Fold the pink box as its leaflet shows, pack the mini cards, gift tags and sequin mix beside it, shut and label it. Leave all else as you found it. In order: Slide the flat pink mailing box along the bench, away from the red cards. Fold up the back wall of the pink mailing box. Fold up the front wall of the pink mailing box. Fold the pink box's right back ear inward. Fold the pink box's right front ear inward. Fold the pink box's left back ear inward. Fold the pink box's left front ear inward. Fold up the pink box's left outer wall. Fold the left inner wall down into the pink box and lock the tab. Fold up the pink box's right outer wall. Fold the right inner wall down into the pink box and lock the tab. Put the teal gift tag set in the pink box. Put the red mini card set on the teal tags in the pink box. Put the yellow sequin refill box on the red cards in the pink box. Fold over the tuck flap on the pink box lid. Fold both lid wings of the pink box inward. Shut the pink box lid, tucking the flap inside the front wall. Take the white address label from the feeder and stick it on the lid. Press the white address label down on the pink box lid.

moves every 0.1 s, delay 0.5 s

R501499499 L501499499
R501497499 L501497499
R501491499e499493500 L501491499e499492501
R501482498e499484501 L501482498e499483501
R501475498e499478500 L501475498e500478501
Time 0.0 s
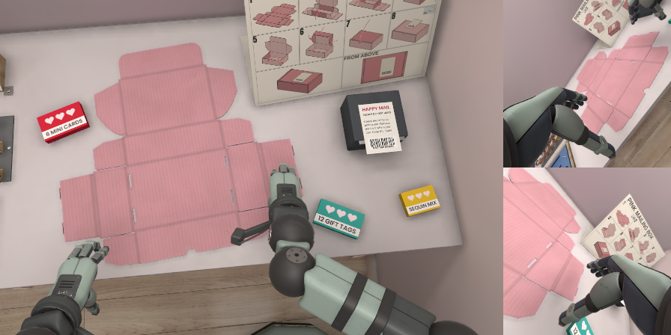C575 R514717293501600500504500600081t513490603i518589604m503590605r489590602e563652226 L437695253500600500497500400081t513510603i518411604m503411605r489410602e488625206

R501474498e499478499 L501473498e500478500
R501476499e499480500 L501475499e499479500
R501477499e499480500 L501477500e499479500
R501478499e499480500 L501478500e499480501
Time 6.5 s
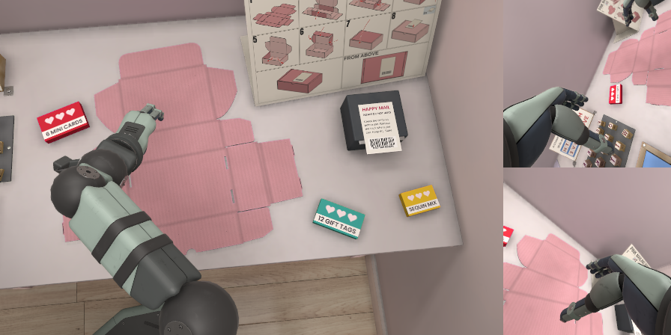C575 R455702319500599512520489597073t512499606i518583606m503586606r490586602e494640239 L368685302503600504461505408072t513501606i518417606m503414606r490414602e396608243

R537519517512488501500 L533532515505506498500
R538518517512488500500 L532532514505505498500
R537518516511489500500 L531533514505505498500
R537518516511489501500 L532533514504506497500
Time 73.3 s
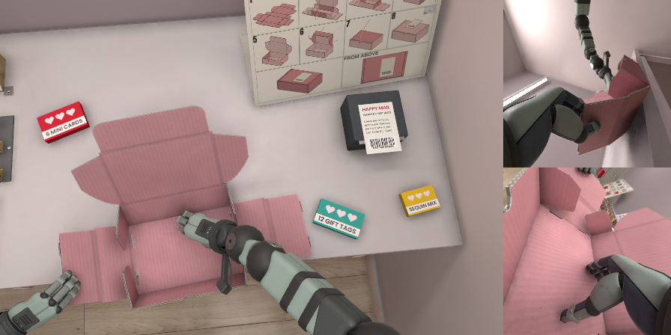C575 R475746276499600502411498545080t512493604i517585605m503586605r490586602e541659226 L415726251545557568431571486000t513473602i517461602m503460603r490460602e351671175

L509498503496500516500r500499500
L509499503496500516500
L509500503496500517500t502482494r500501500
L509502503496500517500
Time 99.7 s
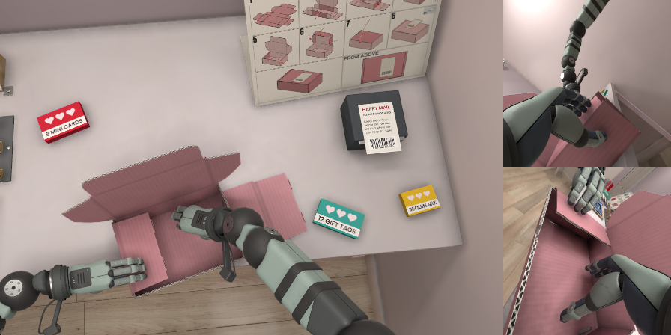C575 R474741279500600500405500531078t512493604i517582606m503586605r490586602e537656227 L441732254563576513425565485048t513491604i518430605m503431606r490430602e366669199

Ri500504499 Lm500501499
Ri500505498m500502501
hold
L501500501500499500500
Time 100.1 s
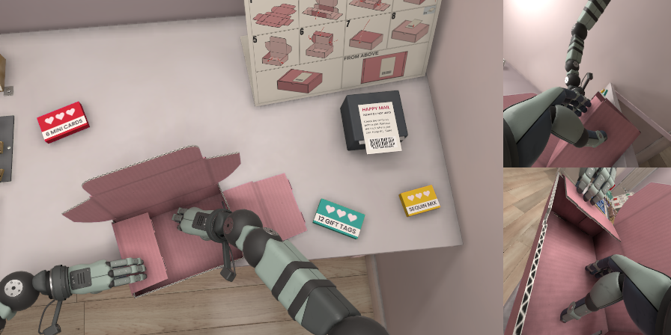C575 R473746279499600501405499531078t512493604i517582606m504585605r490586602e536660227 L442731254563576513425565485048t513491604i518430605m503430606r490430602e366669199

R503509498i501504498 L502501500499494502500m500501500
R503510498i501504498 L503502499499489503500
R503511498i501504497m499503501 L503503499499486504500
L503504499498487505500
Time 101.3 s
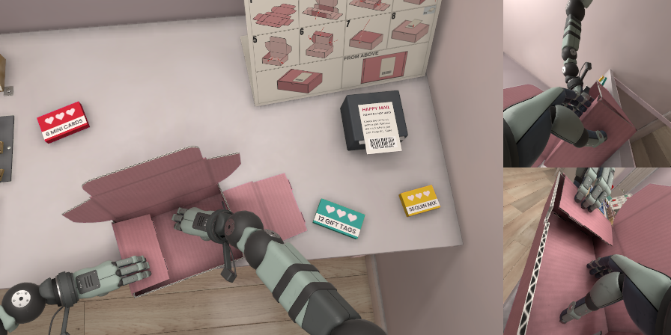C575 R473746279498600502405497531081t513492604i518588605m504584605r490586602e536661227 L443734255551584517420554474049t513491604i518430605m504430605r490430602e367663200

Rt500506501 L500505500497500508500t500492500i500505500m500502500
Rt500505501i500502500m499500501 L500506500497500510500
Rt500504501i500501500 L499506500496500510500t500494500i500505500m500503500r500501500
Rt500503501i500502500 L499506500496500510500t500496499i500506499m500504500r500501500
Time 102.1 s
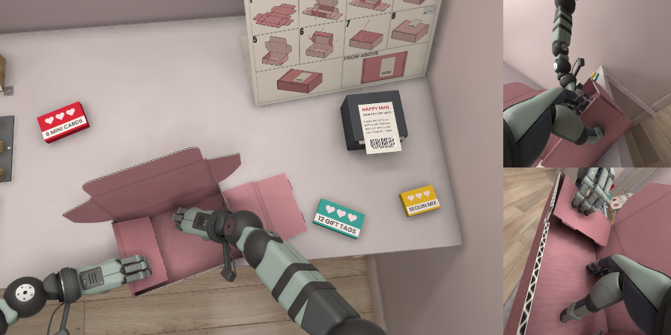C575 R473746279499600501405499531080t513493604i517586605m504584604r490586602e536660228 L442736255541590513414543473040t513483604i518431606m504431605r490434602e369658201

L498505499498500506500t500496499i500507499m500504499r500501500
L498504499498500504500t500494499i500507499r500501500
Rt500504501i500499500 L498504499498500504500t501494499i500507499m500504499r500502500
Rt500505501m499500501 L499502500499500502500t501494499i500507499m500504500
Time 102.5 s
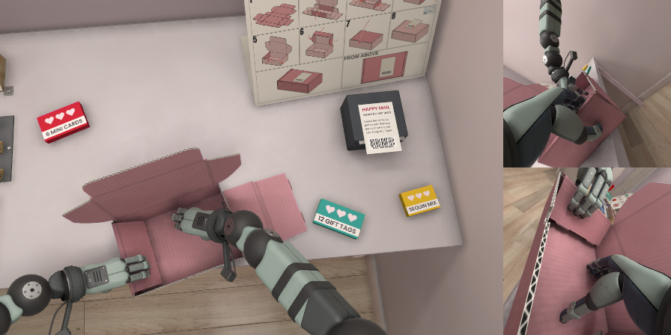C575 R473746279499600502405498531081t513492604i517587605m504584604r490586602e536660228 L441738255528595510409530471033t513480603i518434605m504434605r490435602e373653203

Rm499501501 Lt501494499i499508499m500504500r500502500
Rt500504501 L500500500500500499500t500494499i499508499m500504500r500502500
Rt500503501 L500500499t500494499i500509499m500504500r500502500
L500499499501499496500t500493498i500510498m500505499r500503499
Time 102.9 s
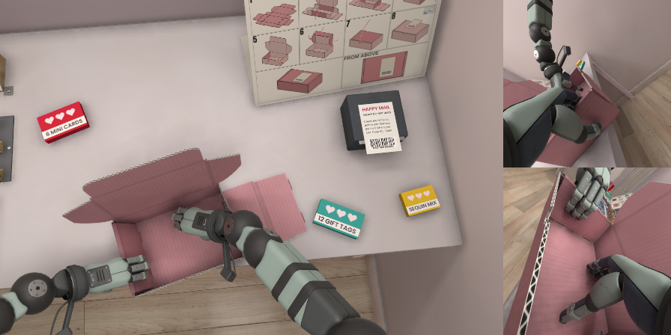C575 R473746279499600501405498531081t513492604i517588605m504584604r490586602e536660228 L440740254521597507407523470025t513475603i518438605m504437604r490436602e375651204

L499498499502498493500t501491497i500510498m500505499
L499496499t501489497i500511498m500506499r500502500
L499494500501500498500t502488496i500512497
L500494500t502487496i499513497m500507498r500502500
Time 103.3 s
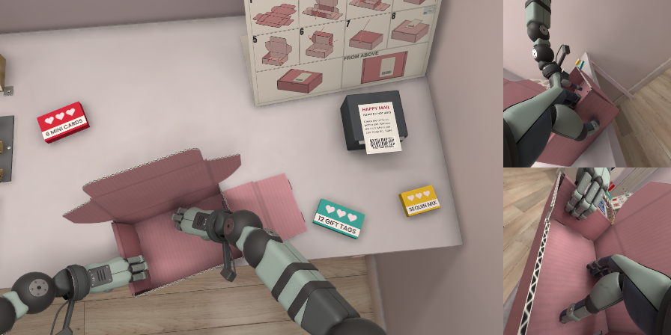C575 R473746279499600501405499531081t513492604i517587605m504584604r490586602e536660228 L440740254522597507407523470018t513471602i517441605m504440605r490438602e375651204

Lt502486494i499514496m500508497r500503500
Rt500502500 L500496500t502484494i499515496
Lt502483493m500508498
Lt502482492i499516495m501508497r500503499
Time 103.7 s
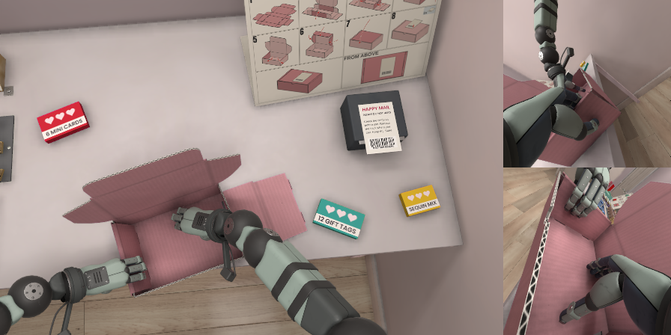C575 R473746279499600501405498531081t513492604i517587605m504584604r490586602e536660227 L440739254527596509409529469016t513470602i518442605m503441605r490440602e372653203

Rt500503501 Lt503480491m501509497
Lt503479490i500517494m501510497r500503499
L500494501
L500492501t503477489i500519494
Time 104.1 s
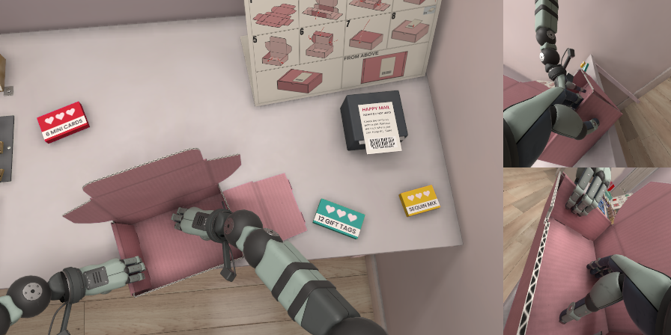C575 R473746279499600501405499531081t513491604i517587605m504584604r490586602e536660227 L440738254527596509409529469014t513469603i518443606m503442605r490442602e372652202

L500492500t503476488i499519493m500511496
Lt504474487i498519493r500503500
Lt504473486i498520493m500511496
hold
Lt504472484i499522492m500512495r501504499
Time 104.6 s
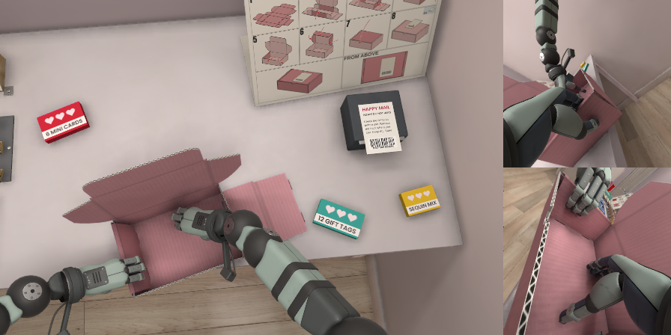C575 R473746280499600501405498531081t513492604i517587605m504584604r490586602e536660227 L440738254527596509409528469013t513469603i518444605m504443606r489443602e372652202

Lt505471484i499522491m500513495
Lt505470483i499523491r500505499
L500494501t505469482
L500493501
hold
L501493500t506468481
hold
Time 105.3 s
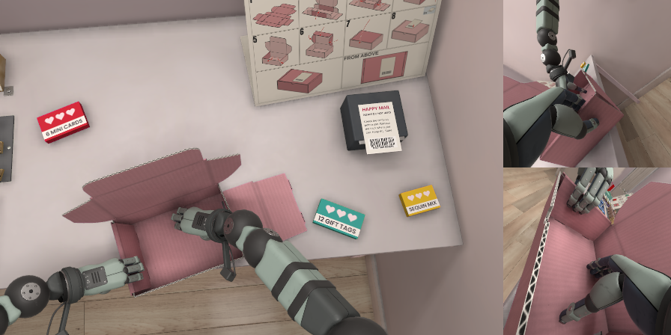C575 R473746280499600501405498531081t513492604i517587605m504584604r490586602e536660227 L440737254527596509409528469012t513469603i518444606m503444606r490444602e372652202

hold
hold
hold
L502504501500500502500t506468481i500522491m501512495r501504499
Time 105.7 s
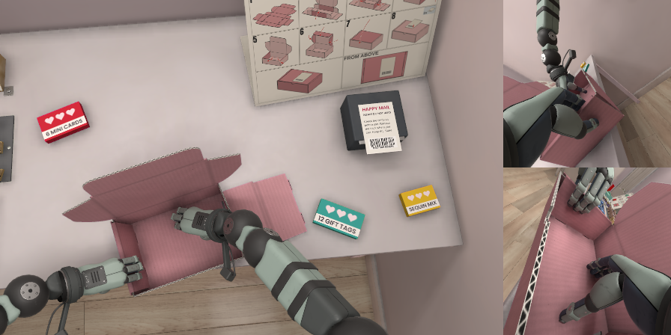C575 R473746280499600501405498531081t513492604i517587604m504584604r490586602e536660227 L440736254527596509409528469010t512469603i517446606m503445606r489445602e372651202

L503512501499500505500
L503512501498500507500
L503513501496499509500
L503514502495499511500t504471483i501520491m501510496r500504499e514497510
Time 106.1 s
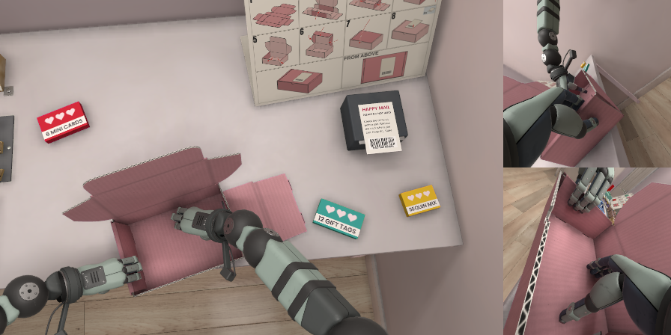C575 R473746280499600502405498531081t513492604i517587604m504584603r490586602e536660227 L439736254527596509409528469007t513467603i517448605m503447605r489446602e372651202

L503516502495500511500
L503514501496500509500
L503512500497500506500
L502506499500500499500
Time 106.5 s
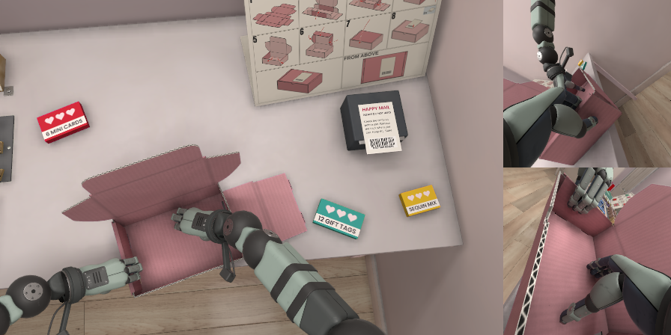C575 R473746279499600502405498531081t512492604i517587604m503584604r490586602e536661228 L439738254522597508408523469003t513465602i515450605m503449604r490448601e374650203

L500502498502500493500
L500502498502500493500
L501502499t504469482r500504499
hold
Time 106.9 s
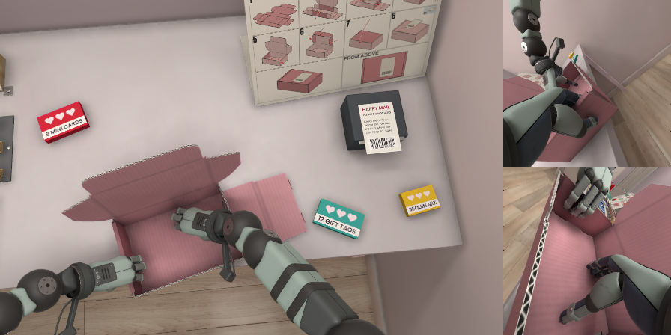C575 R473746279499600502405498531081t512492604i517587604m503584604r490586602e536661228 L439740254508600503406508468003t514466603i521451605m504450604r490450601e380646207

hold
R505505495 Lt503475486i496515493m500508496
R506498492 Lt502479490i496513495m500506497r501503499
R504484493t501500500i500501500m500501501r500501500e507490498 Lt502482492i497511495
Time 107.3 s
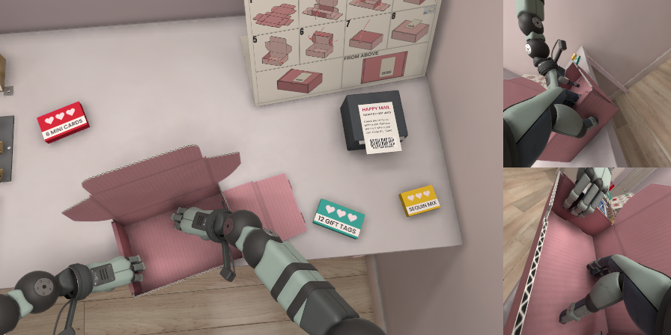C575 R473746280499600501405498531081t513492604i517587604m504584604r490586602e536660228 L439740254515599506406516468003t514466603i521451605m504450605r490449601e377649205

R503469496t501497499m501502501r500503500 Lt501484494i498510496m500505498r500502499
R503461498500498502500t500496499i500501500m500504501r500504500 Lt501486495i499510496m500504498
R503461497500495503500t500496499m500503500 Lt501487495i499509497
R504462498501492506500r500501500 Lt501488495i500508497r500501500
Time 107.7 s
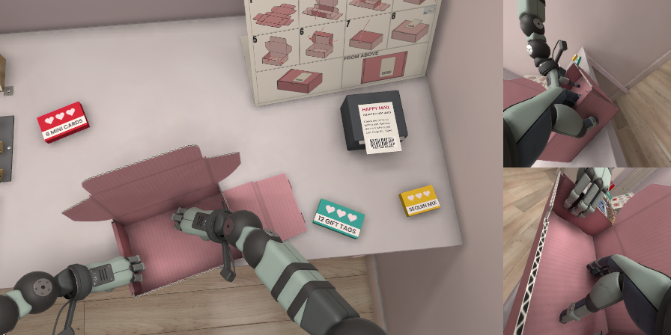C575 R474746279500600501405499531080t512494604i517587604m503586604r490586602e537659227 L439740254515599505406516469003t514467603i519451605m504450605r489450602e376649205

R503465499501489508500
R495477493501487509500 Lt501490496
R484489487501486509500 Li499508497
R474501486501486509500 Lm500503499
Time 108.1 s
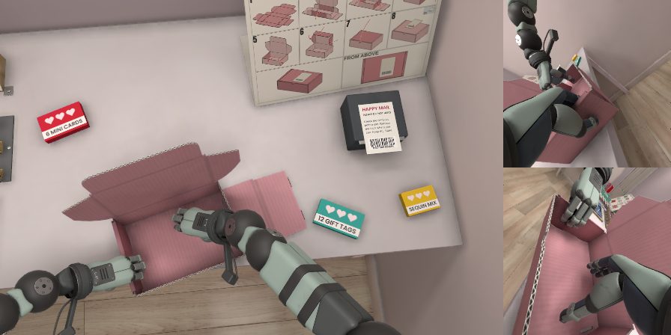C575 R475734277498600500404498529081t513491604i517589604m503589605r490590602e541651225 L440740255515599506406516469004t513467603i518450605m503450605r489449602e376649205

R468508490501487509500 Li499507498
R464511493500488508500
R464510496500490507500 Lt501490497
R466512496501494505500
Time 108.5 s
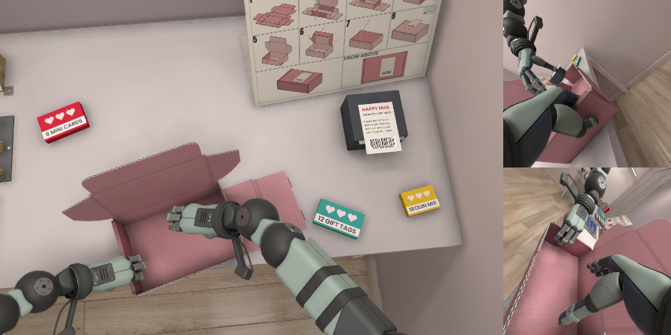C575 R473722276487599501402487513081t513489603i517589604m503590605r490590602e545649223 L440740255515599506406516469005t513467603i518450605m503450604r489449602e376649205

R471514495
R483510496
R495503498500500500500
hold
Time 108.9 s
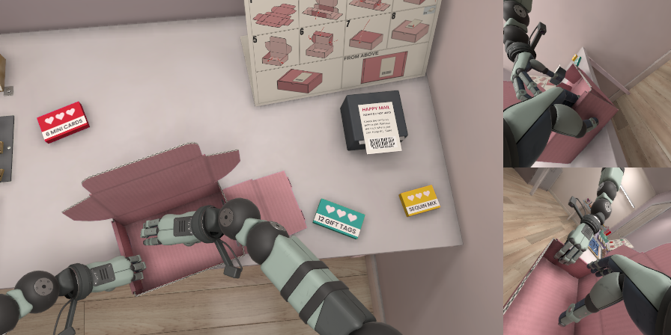C575 R459725272475597498403475494081t513489603i517589604m503590605r490590602e536657227 L440740255515599506406516469005t513467603i518450605m503449605r489449602e376648205

hold
hold
hold
R501504500
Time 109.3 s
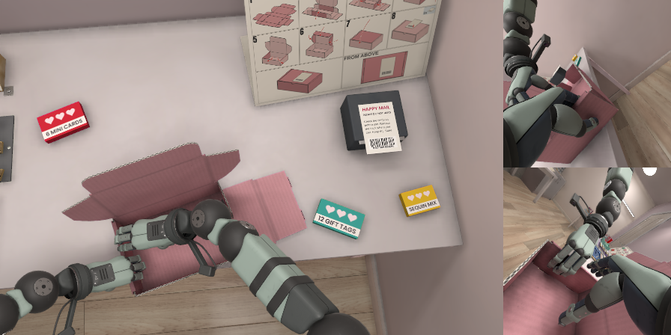C575 R448729271472596497404472490081t513489603i517589604m503590605r490590602e529662228 L440740255515599506406516469005t513467603i518450605m503449605r489449602e376648205

R502509501
R502512501
R501511501
R501510500
hold
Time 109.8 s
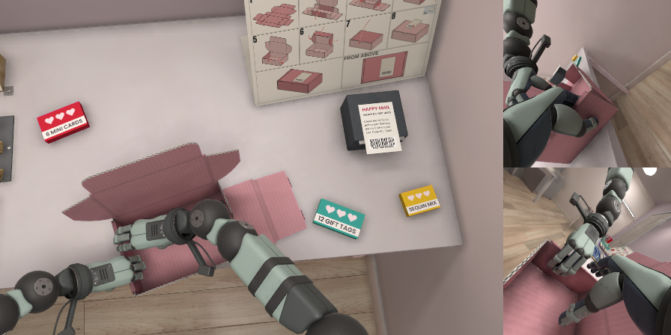C575 R448730271472596497404472490081t513489603i517589604m503590605r490590602e529662228 L440740254515599506406516469005t513467603i518450605m503449605r489449602e376648205

Rm499496502 L501502499
Ri500498501
R502505499t500502500i500497501m499497501r500498500 Lt501487495i500509497m501505498r500503499
R509494499499504496500t500505502i500494502m499494502r500495500 Lt503476487i499515493m501508496r500504499
